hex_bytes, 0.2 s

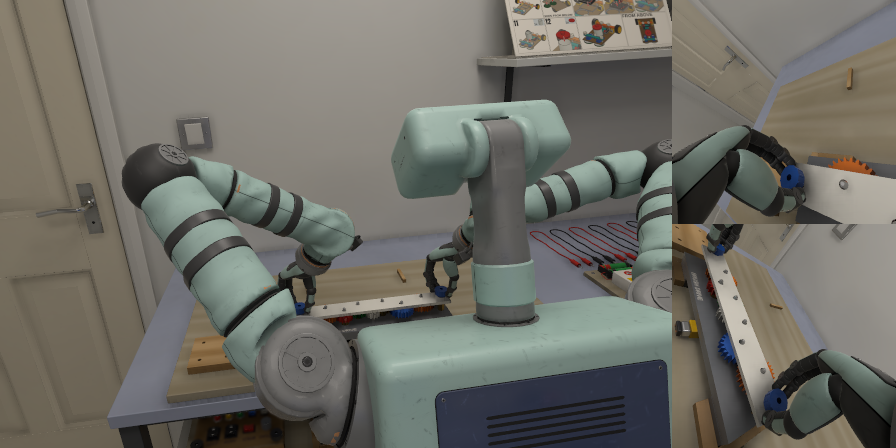R 186 457 802, 1 100 0, -59 0 81, 22, tips 13 22 104, 20 56 105, 5 58 105. L -98 458 766, 1 100 1, 85 -1 -52, 22, tips 12 -21 104, 20 -56 105, 5 -56 105. Base. Camera 1382, -2 36 93, 100 6 0

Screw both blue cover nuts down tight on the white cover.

7F27FB7FF7ED8075D2CAA8048078018008008008007D280080080B8038067FA5CDBC88077F67FB8017F47FA800800800800800800
